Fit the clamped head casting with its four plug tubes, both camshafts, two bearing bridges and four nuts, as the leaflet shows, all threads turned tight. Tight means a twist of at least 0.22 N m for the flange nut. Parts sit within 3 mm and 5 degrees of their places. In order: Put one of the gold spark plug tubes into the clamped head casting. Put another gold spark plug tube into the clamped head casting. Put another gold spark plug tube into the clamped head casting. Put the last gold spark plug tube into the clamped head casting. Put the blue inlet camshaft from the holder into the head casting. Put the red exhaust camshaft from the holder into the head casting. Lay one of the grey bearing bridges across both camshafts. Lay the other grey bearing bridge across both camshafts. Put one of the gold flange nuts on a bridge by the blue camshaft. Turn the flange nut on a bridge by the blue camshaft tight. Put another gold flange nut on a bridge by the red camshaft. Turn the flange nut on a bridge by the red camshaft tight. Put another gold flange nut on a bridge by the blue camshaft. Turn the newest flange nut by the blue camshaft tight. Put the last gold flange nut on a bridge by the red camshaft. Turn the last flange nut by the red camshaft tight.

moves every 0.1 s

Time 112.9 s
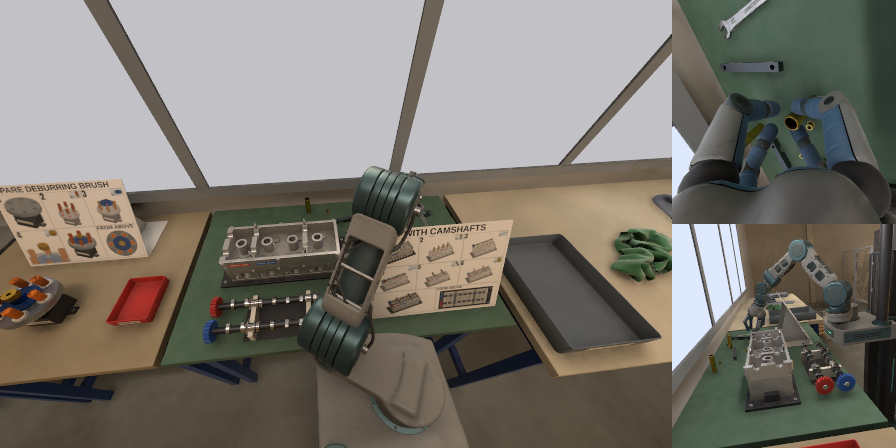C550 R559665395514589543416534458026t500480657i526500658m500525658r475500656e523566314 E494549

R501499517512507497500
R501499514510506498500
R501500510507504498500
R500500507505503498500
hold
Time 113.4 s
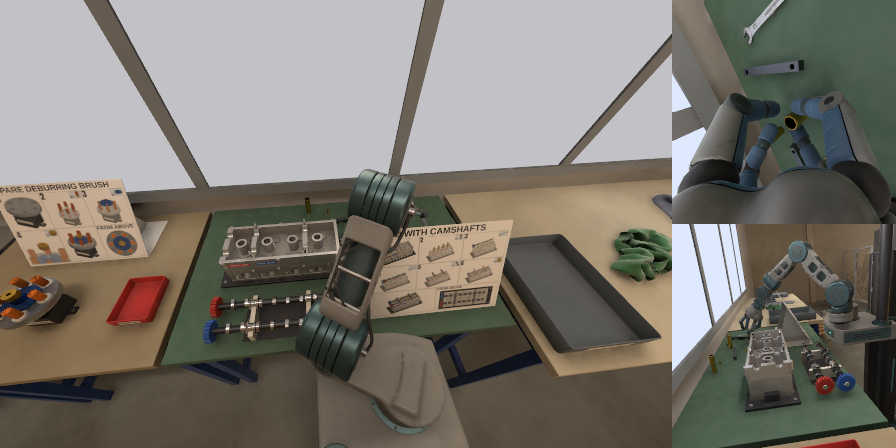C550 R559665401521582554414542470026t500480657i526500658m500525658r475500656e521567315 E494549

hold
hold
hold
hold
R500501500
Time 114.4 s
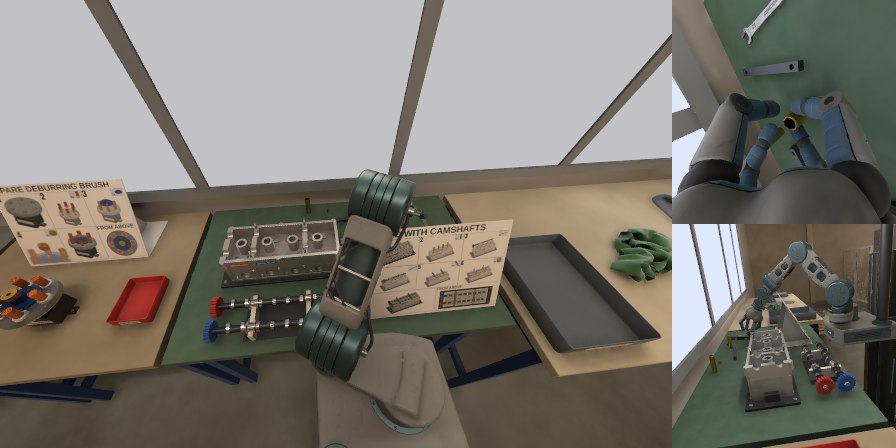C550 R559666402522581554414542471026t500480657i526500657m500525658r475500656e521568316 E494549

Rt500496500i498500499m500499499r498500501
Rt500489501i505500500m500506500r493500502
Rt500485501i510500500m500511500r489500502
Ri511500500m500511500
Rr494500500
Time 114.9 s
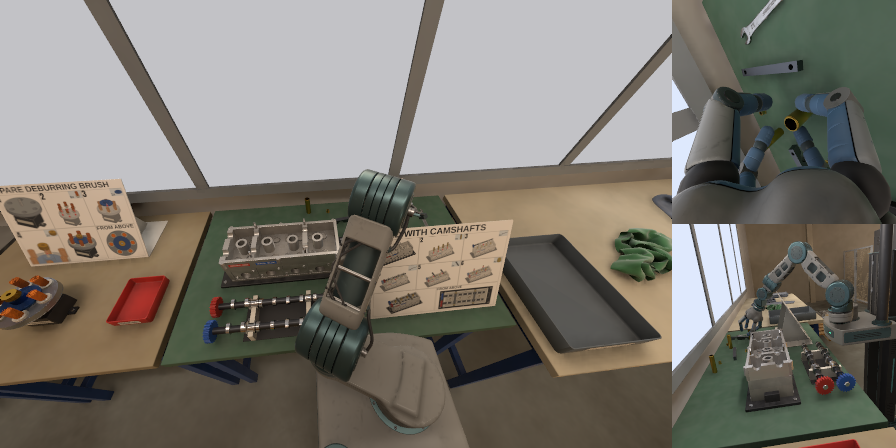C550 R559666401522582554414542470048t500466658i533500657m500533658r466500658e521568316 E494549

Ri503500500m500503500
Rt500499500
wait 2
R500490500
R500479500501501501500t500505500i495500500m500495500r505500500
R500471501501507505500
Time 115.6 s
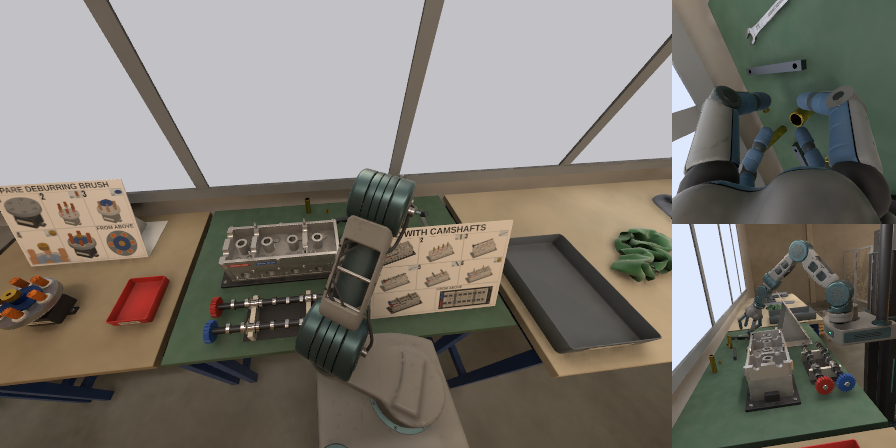C550 R559662401521581554414542471052t500464658i536500657m500536658r464500657e520566314 E494549

R501471502500513509500t500505500i495500500m500495500
R501480503500521514500t500503499i496500499m500496499r503500499
R500491502501527517500t500504499i495500499m500495499r505500499
R499497501501529518500t500501500i499500500m500499500r501500500e499502505
R499498499501530518500
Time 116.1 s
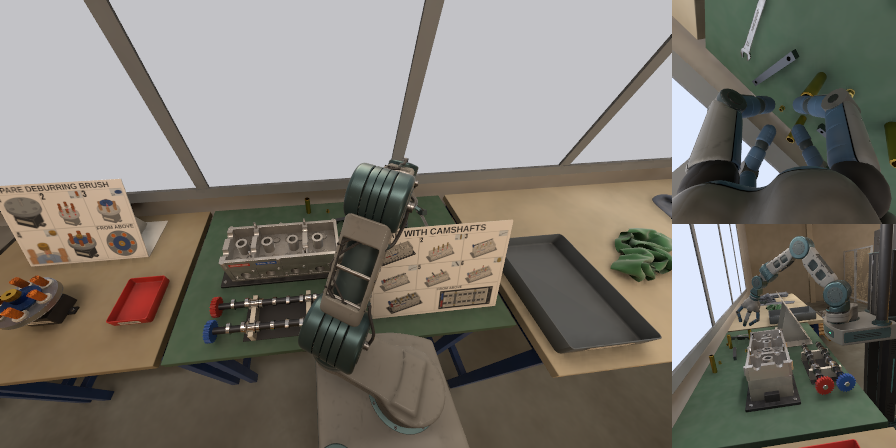C550 R559653402520586548402521505039t500471657i529500657m500529657r470500657e519563314 E494549

R498497497501531517500
R498496496501531516500t500499500
R497496495500531515500
R497495493500532514500
R496495492500532514500
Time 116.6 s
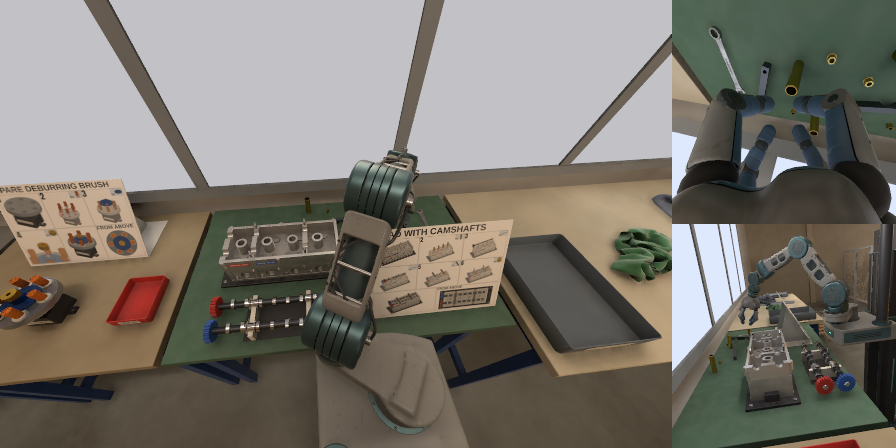C550 R558651399518591536424490564041t500470657i530500657m500530657r470500657e518563315 E494549

R496496491500532513500
R497500491500528511500
R497505493500524509500e500503502
R498510495500518507500e501506503
R499513497499513505500
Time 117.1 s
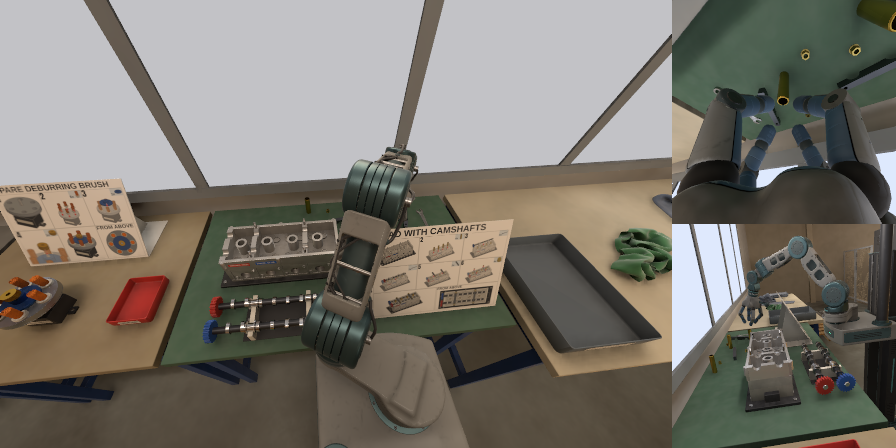C550 R556652395516595528466479592041t500470657i530500657m500530657r470500657e518563316 E494549

R500511500500508502500
R501509501500504501500
hold
hold
hold
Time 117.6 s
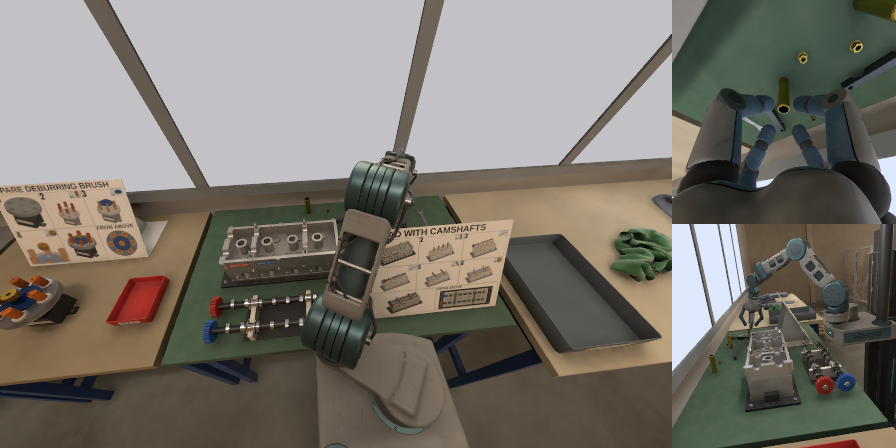C550 R556656395516595526474478594041t500470657i530500657m500530657r470500657e519565317 E494549

hold
R502508502
R504517505
R505523507
R505524507
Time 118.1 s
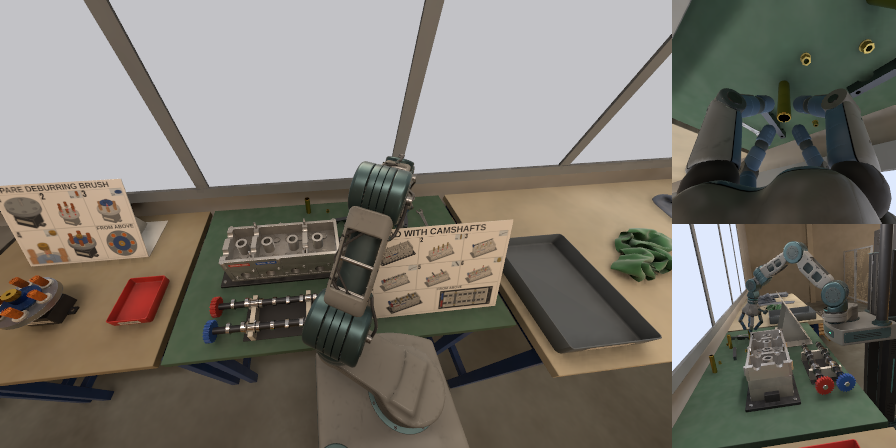C550 R557664397516595526474479594041t500470657i530500657m500530657r470500657e521567321 E494549

R504520506
R503516505t500504500i497500500m500497500r504500500
R502511503t500503499i496500499m500495499r504500499
R501507502t500503500i497500500m500497500r503500500
Rt500502499i496500499m500496499r503500499
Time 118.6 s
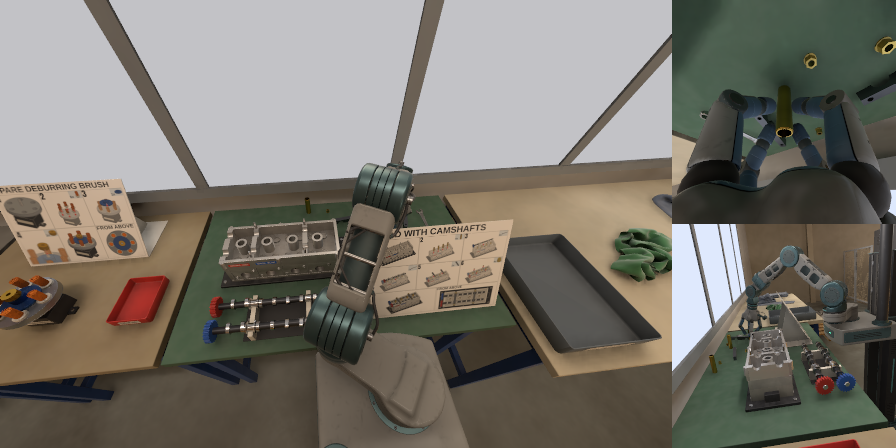C550 R559671399516595526474478594034t500473657i527500657m500526657r473500657e523571326 E494549

Rt500501501i499500501m500500501r501500501
Rt500502500i497500499m500496499r503500499
Rt500503501i497500501m500497501r503500501
Rt500504500i496500500m500496500r504500500
Rt500504501i497500501m500496501r503500501
Rt500505500i496500500m500495500r504500500
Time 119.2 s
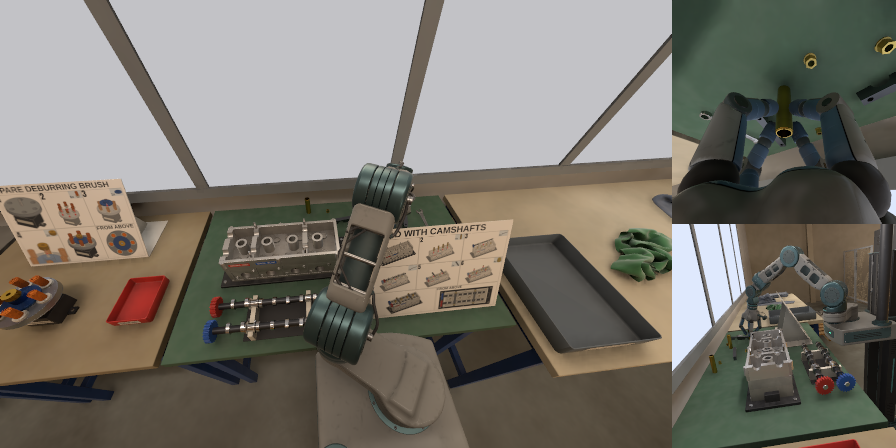C550 R559671399516595526474478594025t500477658i522500657m500522657r477500657e523571326 E494549

Rt500505500i495500500m500495500r504500500
Rt500506500i495500500m500495500r505500500
Rt500501500i500500499m500499500r505500500
Rt500500499i501500499m500500499r502500500
Rt500505497i494500497m500493497r504500498
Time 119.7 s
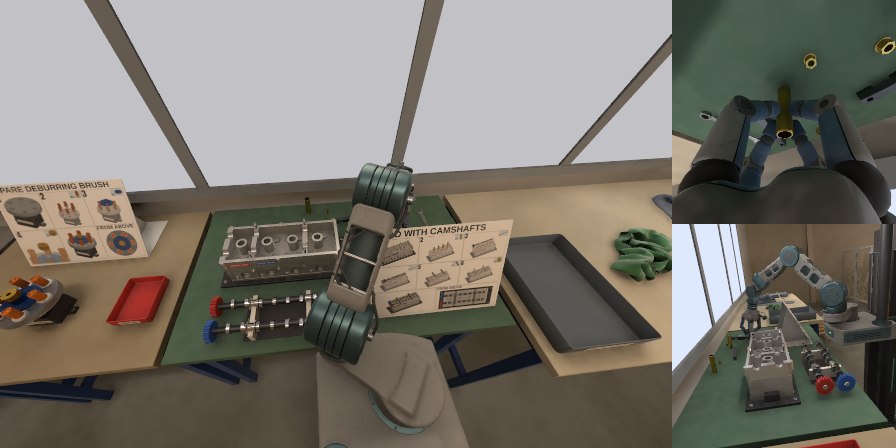C550 R559670399516595526474478594020t500480659i521500658m500520659r481500658e523571326 E494549

Rt500509496i488500495m500488494r507500495
Rt500508497m500489495r507500496
Ri490500496
hold
hold
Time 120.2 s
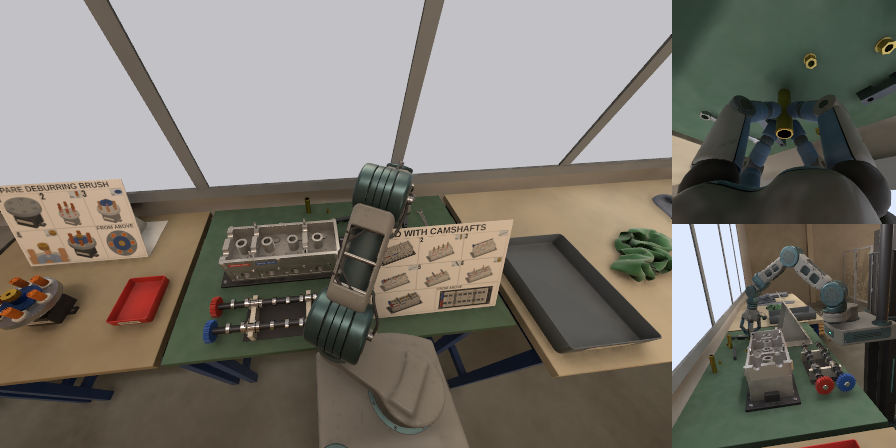C550 R559671399516595526474478594017t500482657i519500657m500518657r482500657e523571326 E494549

R500489500
R500476500500499500500
R495463498500497501500
R489455495500494502500
R479455491501491503500t500508497i489500495m501489495r509500496
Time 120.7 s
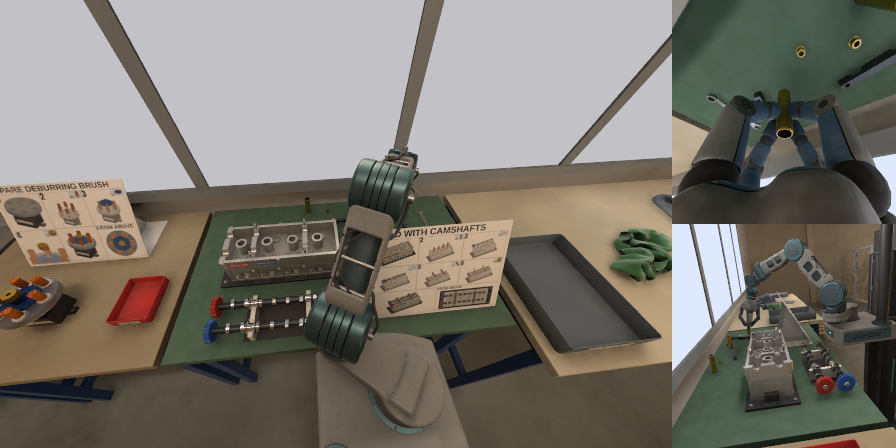C550 R555654397512595528468477592017t500482657i519500657m500518657r482500657e521565320 E494549

R471459487502489504500t500508496i488500494m501487494r510500495
R465465485501487504500t500509496i487500494m501487494
R461470483501486503500m501487494r510500495
R458475482501485502500m501487494
R456478480501485502500m501487494
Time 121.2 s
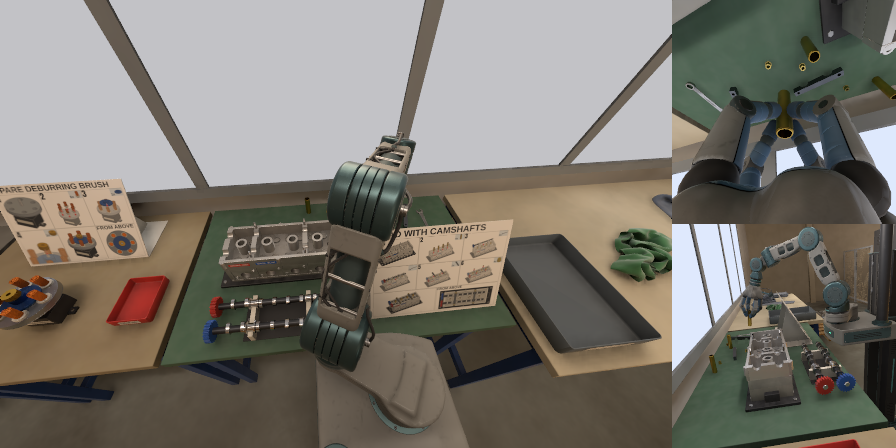C550 R535637389500595532447473581016t500482657i519500657m500518657r483500656e513556304 E494549

R455482480500485501500
R454484479499484499500
R453487478499483498500
R454489478499483498500
R455491478499483499500
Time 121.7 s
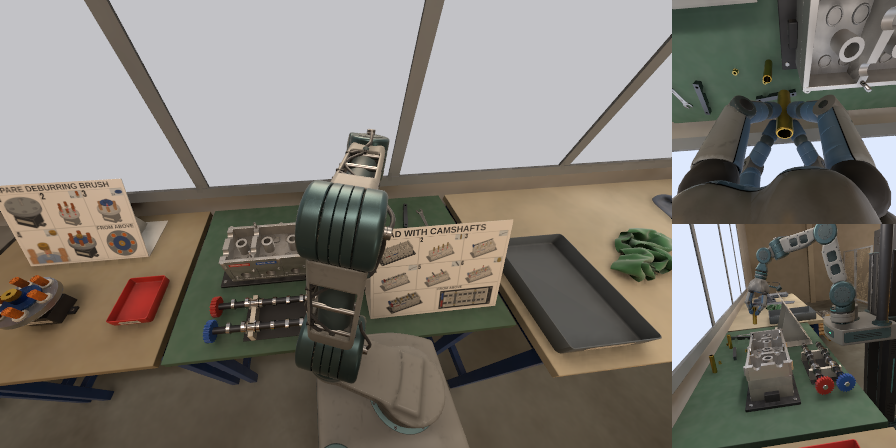C550 R509629377493595531425475561016t500482657i519500657m500518657r483500656e504552289 E494549

R456494479499483498500
R459497479499482497500
R462500480498483497500
R469503483498485497500
R476506487498487497500e493505495
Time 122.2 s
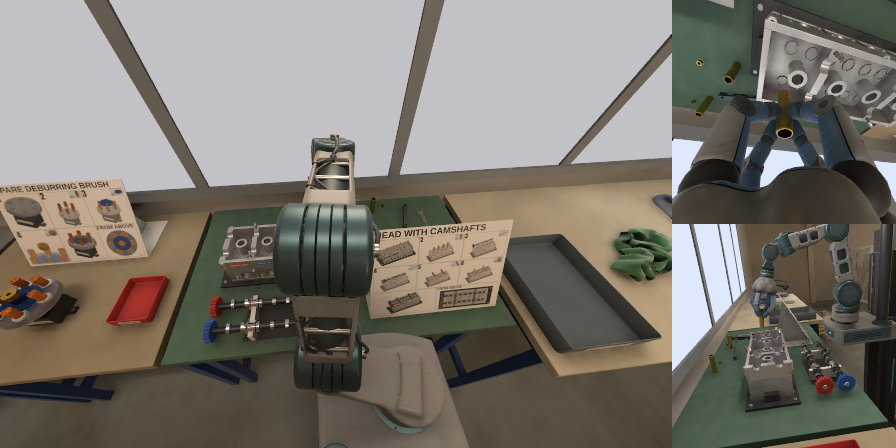C550 R489629366490596526409481536016t500482657i519500657m500518657r483500656e499551279 E494549

R483507491498490498500m501487494e495504499
R489508493498493499500m501487494
R495508499499495500500m501487494
R498507500500497500500m501487494
R499503499m501487494
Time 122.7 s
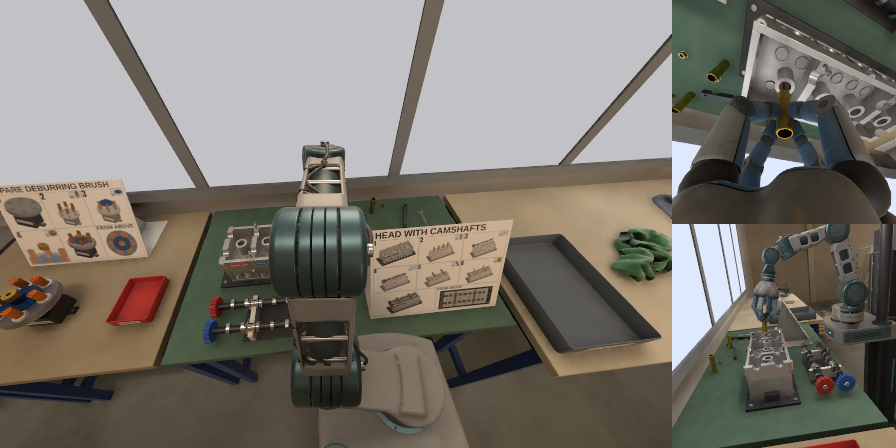C550 R485633364489597523405483526016t500482657i519500657m500518657r483500656e498552280 E494549

R500501500500499500500m502487494
Rm502487494
Rm502487494
R500500499m502487494
R501502497500500501500m502487494
R502504496501500502500m502487494
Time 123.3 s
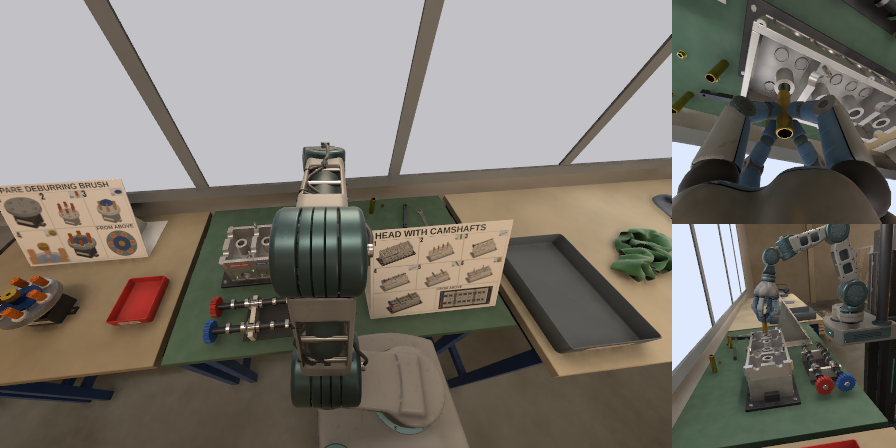C550 R485634363488597522405482526016t500482657i519500657m500518657r483500656e498552279 E494549

R503506496503500503500m502487494
R503507496505500503500m502487494
R501507497m502487494
R500505499m502487494
R500503500499500500500m502487494
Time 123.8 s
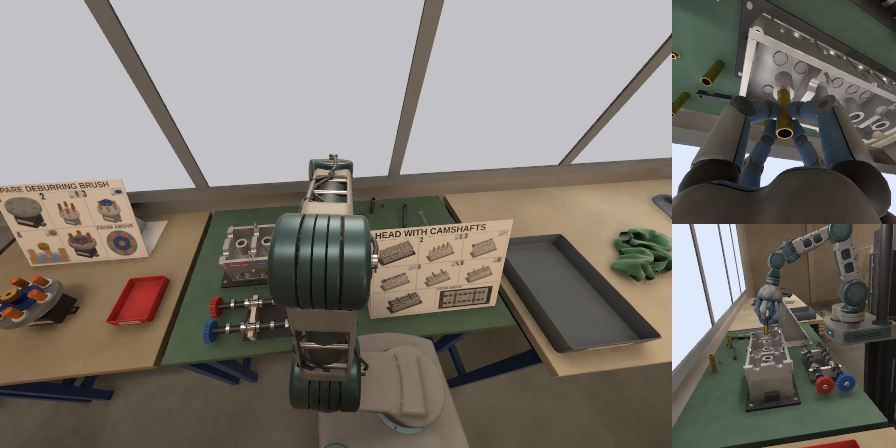C550 R486637362484595527406478524016t500482657i519500657m500518657r483500656e498552277 E494549

R500502500497500499500m502487494
R500501502495500497500m502487494
R498501505493500496500m502487494
R498502505493501496500m502487494r509500496
R498503504494500497500m502487494
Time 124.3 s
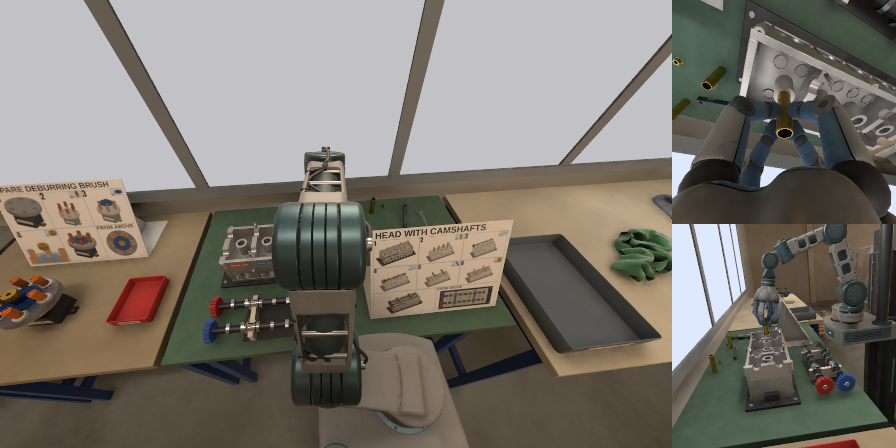C550 R485638363489598518405485527016t500482657i519500657m500518657r483500656e497553283 E494549

R499502502m502487494
Rm502487494
Rm502487494
Rm502487494
R500501500m502487494
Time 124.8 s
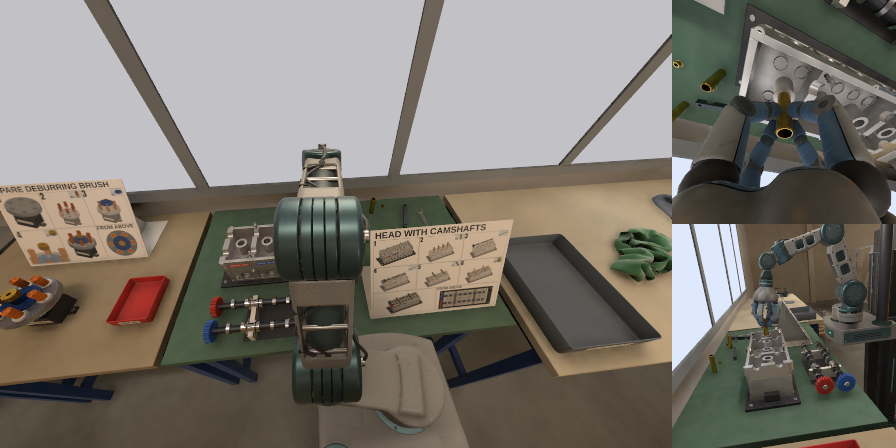C550 R485639364491598515405487527016t500482657i519500657m500518657r483500656e497553285 E494549

R500507500i487500494m502487494
R500513500m502487494
R500517500m502487494
R500518499m502487494
R500514500m502487494
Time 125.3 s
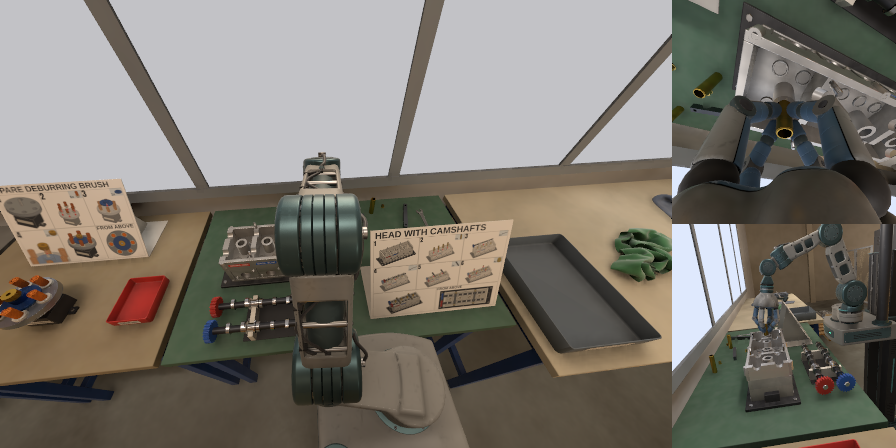C550 R485646364491598515405487527016t500482657i519500657m500518657r483500657e497554287 E494549

R500510500m502487494
R500505500m502487494
Rm502487494
R500502500m502487494
Rm502487494
Rt500506498i490500496m502490496r507500497
R500501500t500502499i497500499m501497499r502500499
R500500500t500499500i501500500m500501500r499500500
R500500500t500497500i503500500m500503500r497500500
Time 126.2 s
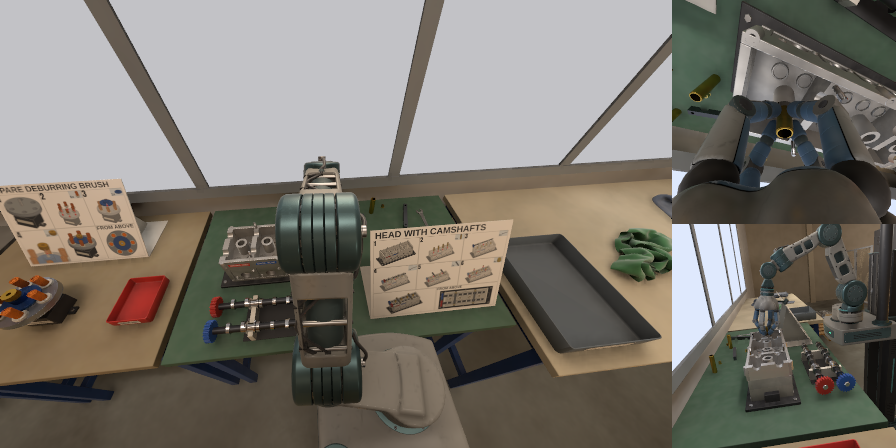C550 R485648364491598515404487526019t500481658i520500658m500519658r481500657e497555288 E494549

Rt500495500i505500500m500505500r495500500
Rt500487500i512500499m500512499r487500500
Rt500486500i510500500m500510500r490500501
Rt500492500i507500500
Rt500499500i502500500
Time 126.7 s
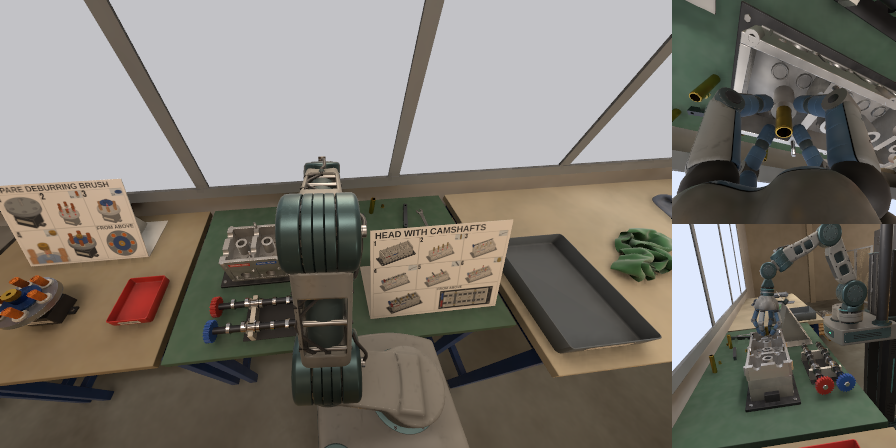C550 R485648364491598515405487527043t500468657i531500657m500530658r470500658e497555288 E494549

R500492500r499500500
R500481500
R505471504502502501500
R511464510504505502500
R522472519506508502500
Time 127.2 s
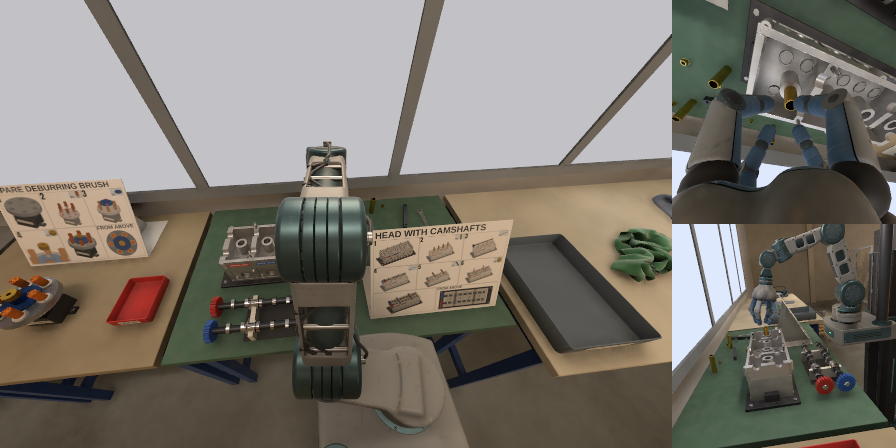C550 R488635367490597521406484531042t500470657i530500657m500531658r470500657e498553284 E494549

R532487528508509502500
R536499534507510502500
R537505535504510501500
R536509535502509501500
R535511536502508500500
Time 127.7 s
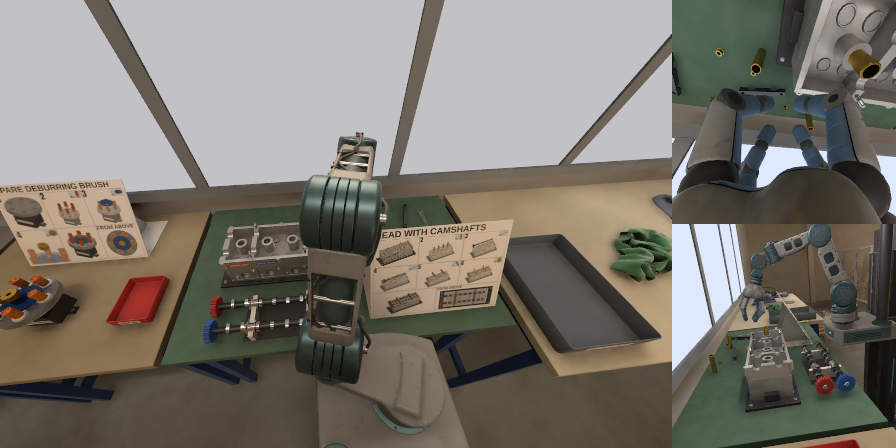C550 R507636385492595530413478545042t500470657i530500657m500531658r470500657e503554295 E494549

R535512536502508500500e514513534
R535513535501509500500e514516533
R534515535501509500500
R534516536501508500500
R533518536501508500500
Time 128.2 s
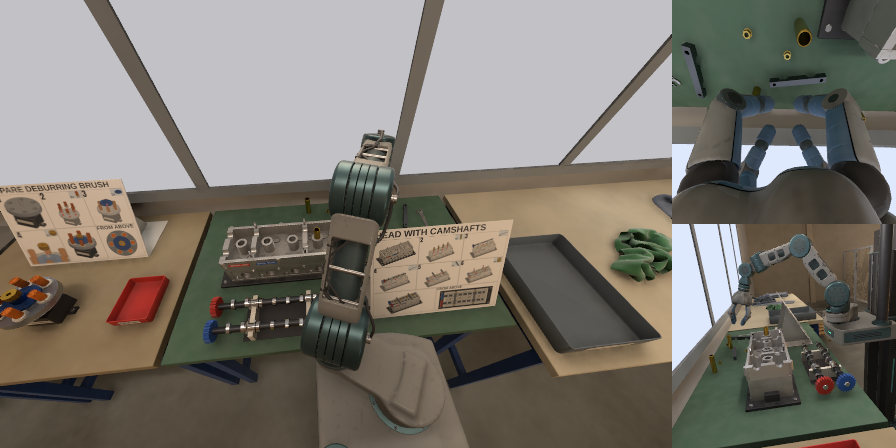C550 R526644405497595532422478558042t500470657i530500657m500531658r470500657e512562315 E494549

R532518535501508500500
R528518531500507500500
R524518527500506500500
R518516521501504500500
R512514515501503500500
